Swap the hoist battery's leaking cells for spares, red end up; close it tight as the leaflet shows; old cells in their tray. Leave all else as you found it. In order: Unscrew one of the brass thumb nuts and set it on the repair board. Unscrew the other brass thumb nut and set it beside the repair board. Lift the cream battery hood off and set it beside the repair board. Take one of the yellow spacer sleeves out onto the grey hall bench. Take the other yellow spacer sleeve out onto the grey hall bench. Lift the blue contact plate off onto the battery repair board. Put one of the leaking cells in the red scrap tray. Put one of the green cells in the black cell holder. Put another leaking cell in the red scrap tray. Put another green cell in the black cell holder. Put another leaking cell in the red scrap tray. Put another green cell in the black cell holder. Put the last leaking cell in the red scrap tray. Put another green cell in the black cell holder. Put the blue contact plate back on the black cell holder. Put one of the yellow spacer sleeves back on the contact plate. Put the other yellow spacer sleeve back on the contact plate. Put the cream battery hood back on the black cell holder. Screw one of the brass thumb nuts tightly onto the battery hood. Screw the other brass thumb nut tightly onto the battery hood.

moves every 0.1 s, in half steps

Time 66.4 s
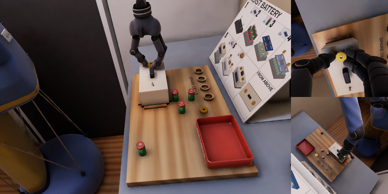C539 R490599417499600500596501471021t500478676i515522678m485521677e443450338

R499498502500508500500
R499496502500530500500m500502501
R499492502500554500500
R499490502501578498500
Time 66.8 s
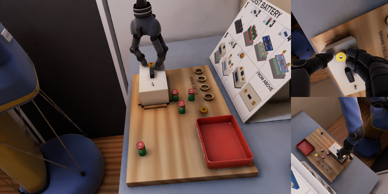C539 R490598417499600500587501451030t500473676i515525678m485526678e443451337

R499490502501592498500e509524481
R499490502500594500500e512524484
R499492502499598502500e512522486
R500494500500598500500e510522485
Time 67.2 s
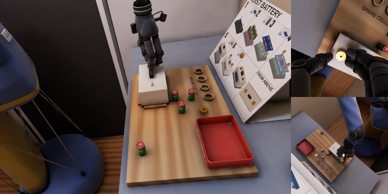C539 R490597417499600500534500406030t500473676i515526678m485525678e444455334

R500494500500598500500
R499494502500598500500
R499498502500598500500
R500498500498596499500e513526485
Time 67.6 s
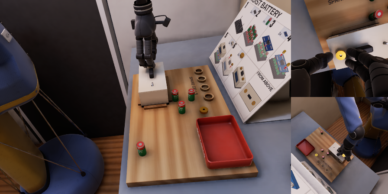C539 R491596417499600500460500408030t500473676i515525678m485525678e446459331

R497496500500596500500
R497498500500596500500
R498498499500598500500
R498496499500598500500
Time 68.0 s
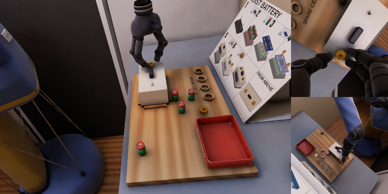C539 R491597417500600500409500458030t500473676i515525678m485525678e447463328

R498496499500596500500
R497498500500596500500
R497498500500598500500e510524488
R497496497499596502500
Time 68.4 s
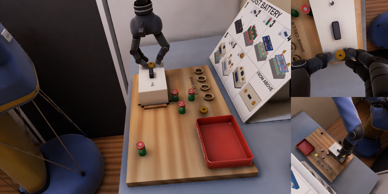C539 R491596417500600500405500530030t500473676i515525678m485525678e448466326

R496498499500594500500
R496498499500592500500
R496496499500594500500e508522488
R496496502500594500500
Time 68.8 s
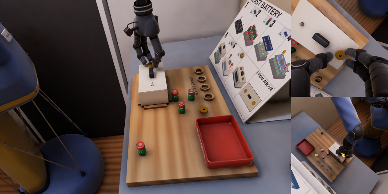C539 R491596416500600500448500585030t500473676i515525678m485525678e449469324

R496498502500594500500
R494498500500592500500
R494496500500594500500e508522488
R494498500500594500500
